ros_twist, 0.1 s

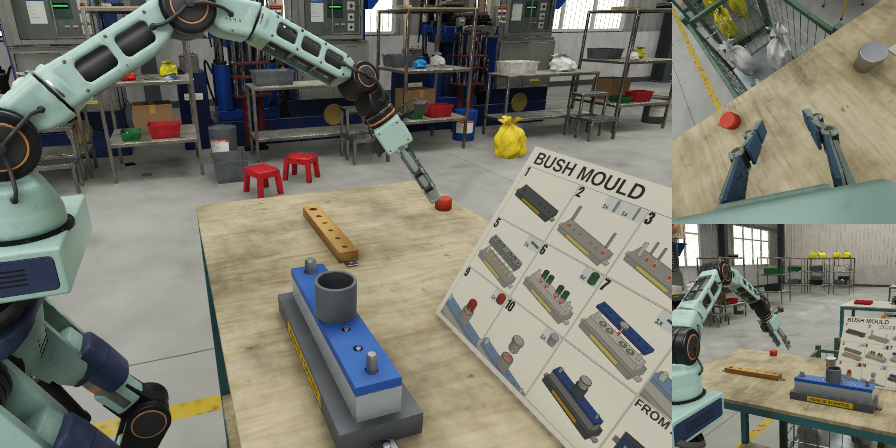R 805 40 102, 54 -20 -82, -35 -94 -1, 66. Base. Camera 289 -852 431, 29 88 -38, 95 -32 -1

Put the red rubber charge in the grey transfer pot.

twist: {linear: {x: 0.168, y: 0.182, z: -0.035}, angular: {x: -0.11, y: -0.25, z: 0.52}}
gripper: {position: 0.066}
cmd_vel: {linear: {x: 0.000, y: 0.000}, angular: {z: 0.00}}
